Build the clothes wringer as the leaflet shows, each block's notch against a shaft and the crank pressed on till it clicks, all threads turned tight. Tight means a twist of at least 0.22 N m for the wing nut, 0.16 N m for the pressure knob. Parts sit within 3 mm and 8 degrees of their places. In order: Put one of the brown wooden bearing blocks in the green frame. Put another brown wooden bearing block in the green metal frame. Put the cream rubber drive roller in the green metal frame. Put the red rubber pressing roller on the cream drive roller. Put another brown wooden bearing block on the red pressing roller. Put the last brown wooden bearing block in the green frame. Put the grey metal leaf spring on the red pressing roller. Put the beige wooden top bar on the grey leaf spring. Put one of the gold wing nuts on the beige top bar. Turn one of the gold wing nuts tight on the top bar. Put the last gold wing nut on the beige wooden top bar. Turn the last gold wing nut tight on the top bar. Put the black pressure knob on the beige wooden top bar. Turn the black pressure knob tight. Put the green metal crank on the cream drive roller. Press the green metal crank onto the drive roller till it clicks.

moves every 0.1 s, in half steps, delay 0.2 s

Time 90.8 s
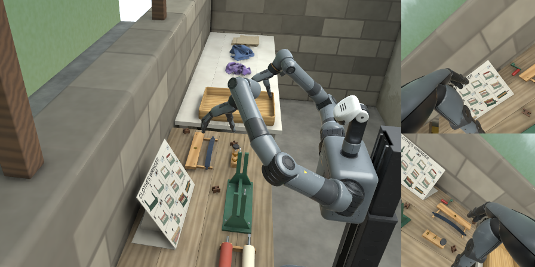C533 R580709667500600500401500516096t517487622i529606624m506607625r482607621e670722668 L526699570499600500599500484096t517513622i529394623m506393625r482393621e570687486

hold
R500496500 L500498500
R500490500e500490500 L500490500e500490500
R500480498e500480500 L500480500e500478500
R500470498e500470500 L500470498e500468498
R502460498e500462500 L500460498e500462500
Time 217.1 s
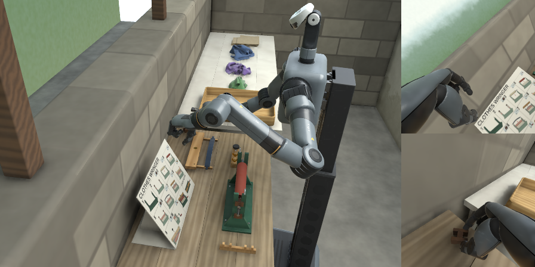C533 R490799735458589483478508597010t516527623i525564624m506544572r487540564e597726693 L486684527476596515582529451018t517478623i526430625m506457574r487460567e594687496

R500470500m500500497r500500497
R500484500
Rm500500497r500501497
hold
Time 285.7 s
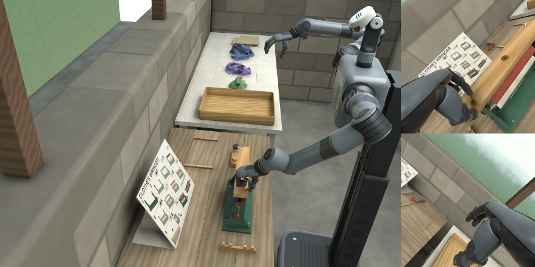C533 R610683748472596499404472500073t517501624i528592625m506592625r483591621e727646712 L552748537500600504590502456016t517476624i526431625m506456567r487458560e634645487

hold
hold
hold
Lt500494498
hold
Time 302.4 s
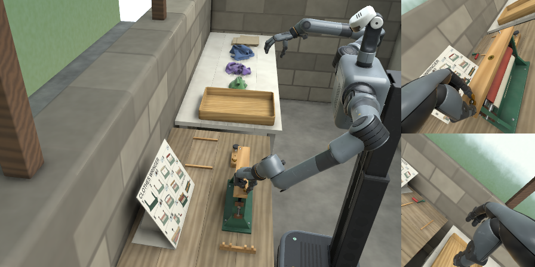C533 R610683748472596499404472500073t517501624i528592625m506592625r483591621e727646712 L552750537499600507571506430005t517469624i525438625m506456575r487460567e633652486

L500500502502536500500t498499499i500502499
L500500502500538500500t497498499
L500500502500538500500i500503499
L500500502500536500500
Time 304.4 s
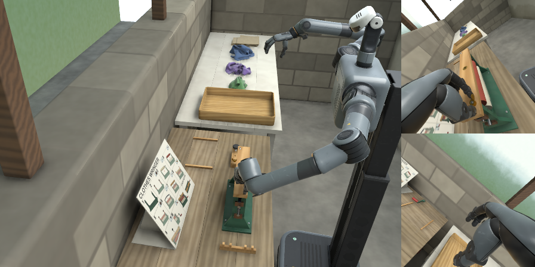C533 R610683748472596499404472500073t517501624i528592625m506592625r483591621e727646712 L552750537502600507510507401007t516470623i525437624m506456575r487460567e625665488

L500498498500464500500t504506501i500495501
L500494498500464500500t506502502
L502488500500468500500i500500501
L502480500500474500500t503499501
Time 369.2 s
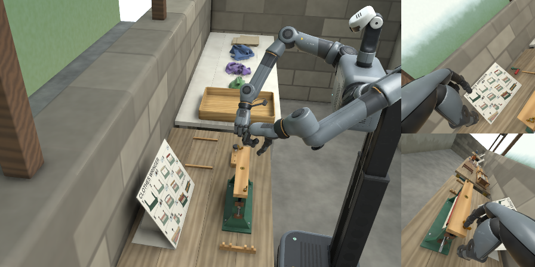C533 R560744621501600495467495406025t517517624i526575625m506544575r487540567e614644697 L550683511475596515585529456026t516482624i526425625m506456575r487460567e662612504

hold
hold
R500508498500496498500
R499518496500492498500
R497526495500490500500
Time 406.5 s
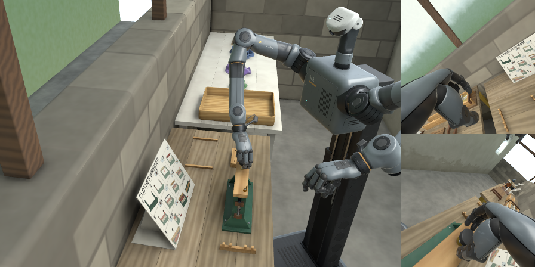C533 R556745573500600500530500405046t517515624i526578624m506578624r487540566e554637659 L590683455471596501596529505026t516482624i526425625m506456575r487460567e691611504

R498500498500392498500
R500500500500392500500e496542428
R500500498502392500500
R498500498502400500500
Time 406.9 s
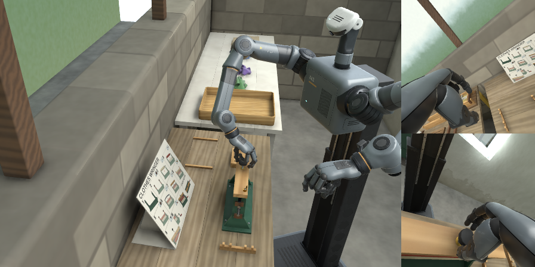C533 R556745573501600499590499457046t517515624i526578624m506578624r487540566e552642644 L590683455471596501596529505026t516482624i526425625m506456575r487460567e691611504

R499496496502436500500
R501498496502476500500
hold
R500500502
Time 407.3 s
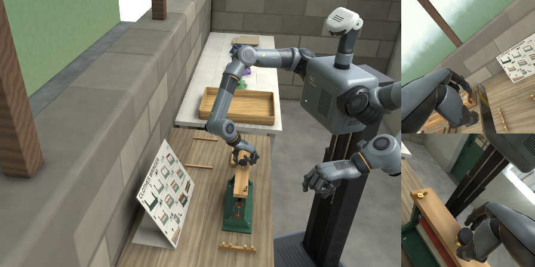C533 R556745572501600499598499522046t517515624i526578624m506578624r487540566e553647630 L590683455471596501596529505026t516482624i526425625m506456575r487460567e691611504

Rt500503500i500498500m500498500
R496498501t500509500i499492500m500492500
R494496501t500512500i499489500m500488500
R496496501t500508499i499492500m500492500
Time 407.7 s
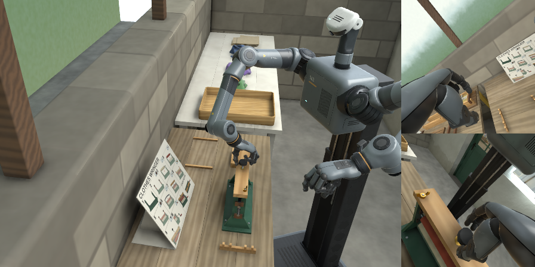C533 R556745572501600500597499524045t517516624i526578624m506578624r487540566e553647629 L590683455471596501596529505026t516482624i526425625m506456575r487460567e691611504

R500498502500502502500t500505498i500499499m500500499r500500499
Rt501516495i500495498m500496497r500500497
R500500502500508500500t503526492i499490497m500491496
R502500502498544500500t503525492i499488497m500490496r500500497
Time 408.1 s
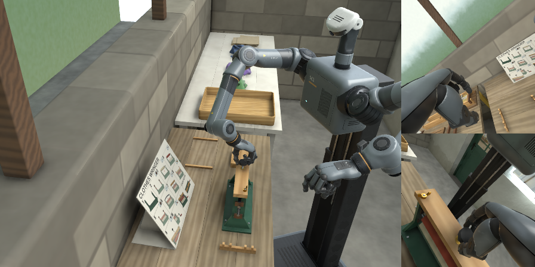C533 R555744573500600500597500523032t517522624i526571625m506570625r487540566e553646630 L590683455471596501596529505026t516482624i526425625m506456575r487460567e691611504

R504500503498584500500t504526492i499486497m500487496r500500497
R504500503498602500500r500500497
R504500503498608500500r500500497e497478585
R504500503498608500500r500500497
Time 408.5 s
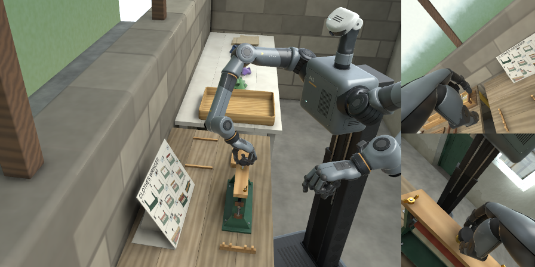C533 R555744573500600499600500491029t516525623i526571624m506570623r487540562e552646638 L590683455471596501596529505026t516482624i526425625m506456575r487460567e691611504

R504500503498608500500
R502502502498608500500
R502500500498608500500r500501498
R502500500498610500500
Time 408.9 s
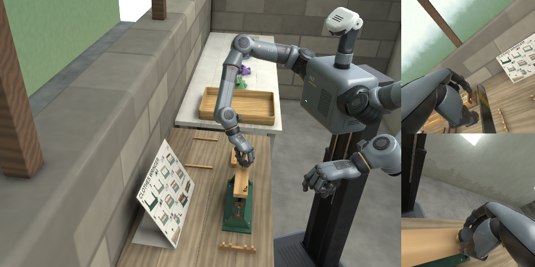C533 R555744573499600500562500422029t516524623i526570624m506569624r487540559e552641656 L590683455471596501596529505026t516482624i526425625m506456575r487460567e691611504

R502500500498610500500
R502500500500608500500r500502499
R500500498500608500500e493514484
R500500498500608500500
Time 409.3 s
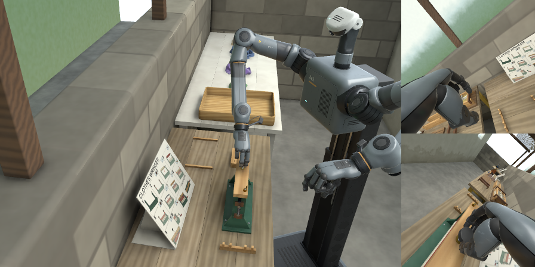C533 R555744573500600499486499401029t516525623i526571624m506569624r487541557e555637664 L590683455471596501596529505026t516482624i526425625m506456575r487460567e691611504

R500500500500608502500
R500500500502608502500e486534428
R498500500502610500500e490532416
R498500500500610500500
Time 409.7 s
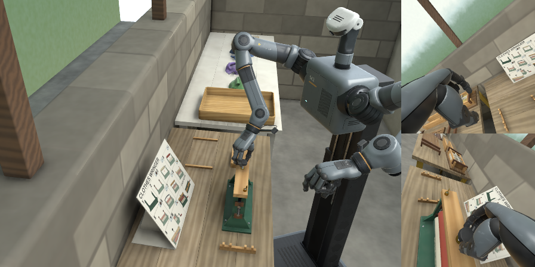C533 R555744574501600499418500442028t517525623i526571624m506569624r486543556e552642658 L590683455471596501596529505026t516482624i526425625m506456575r487460567e691611504

R500500502500600500500e499536431
R500500502502562500500
R500500502502522500500
hold
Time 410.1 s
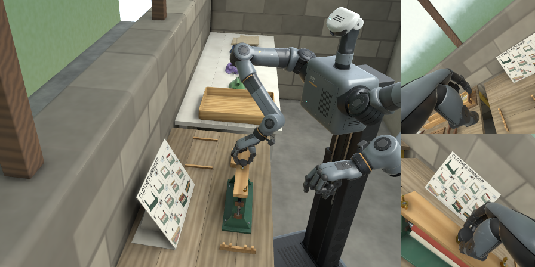C533 R555744574501600499402501517028t517524623i526570624m506569624r486543556e551649642 L590683455471596501596529505026t516482624i526425625m506456575r487460567e691611504

hold
Rt502514497i499493498m500494498
Rt499500500i500499500m500500501
Rt500499500i500501500m500501500
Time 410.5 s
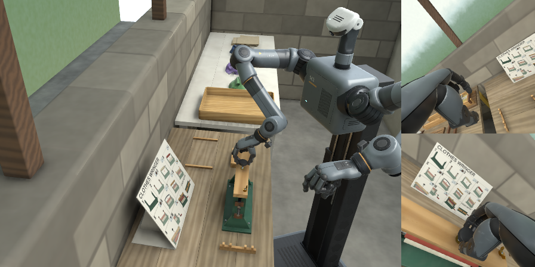C533 R555744574501600500404501527029t517524623i526571624m506569624r486543556e551650640 L590683455471596501596529505026t516482624i526425625m506456575r487460567e691611504

Rt500499500i500502500m500502500
R500500502t500499500i500502500m500502500
R500500500500490500500t500498500i500503500m500503500
R498500500500454500500t499493500i501506500m500506500r500499504
R498500500500416500500i500504500m500506500r500499505
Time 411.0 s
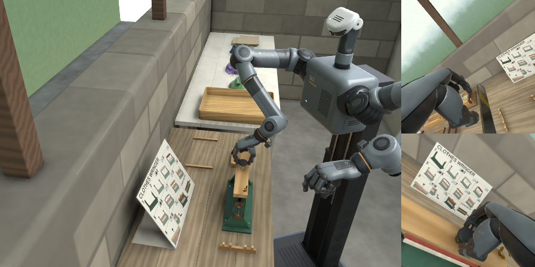C533 R555744574501600500404501527034t517521623i526573624m506571624r486543556e551650640 L590683455471596501596529505026t516482624i526425625m506456575r487460567e691611504

R500498500500396500500t500496500r500499505e505464570
R502498502498390500500t500499500r500499505e509458577
R502498502498390500500m500501500r500499505
R502500502500390500500r500499504
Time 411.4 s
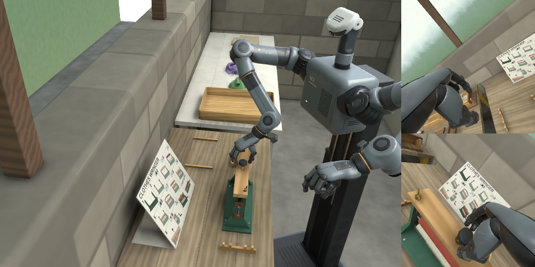C533 R555745574501600501403501476045t517515624i526577624m506577624r487542561e551645650 L590683455471596501596529505026t516482624i526425625m506456575r487460567e691611504

R500502500500390498500e515476550
R500500500500390498500
R500498500498390498500r500500501
R500500502498390498500
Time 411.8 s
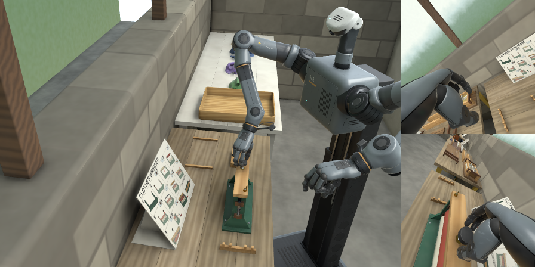C533 R555745573500600501451501413046t517515624i526577624m506578624r487541566e554639663 L590683455471596501596529505026t516482624i526425625m506456575r487460567e691611504

R500500502500390498500
R498500502500390498500e488510445
R498498498500390498500
R498500498502390500500
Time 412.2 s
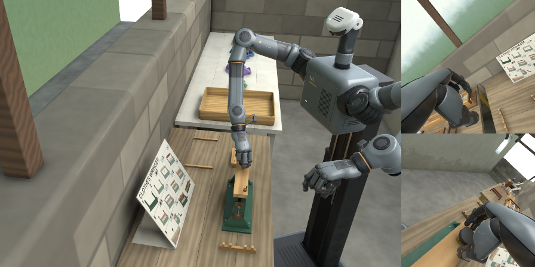C533 R555744573500600501530501405046t517515624i526577624m506578624r487541567e554637659 L590683455471596501596529505026t516482624i526425625m506456575r487460567e691611504

R500500498502390500500e492536425
R500498500502390498500
R498498500502390498500
R498498498500398500500
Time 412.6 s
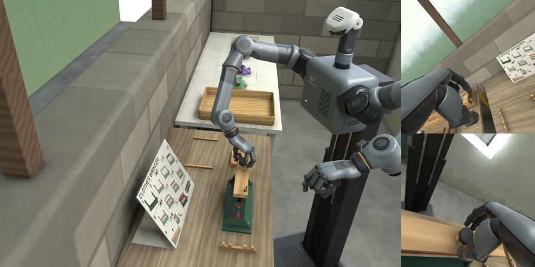C533 R555744573499600500590501456046t517515624i526577624m506578624r487541567e552642645 L590683455471596501596529505026t516482624i526425625m506456575r487460567e691611504

R501498496500436500500
R502498498502476500500
hold
hold
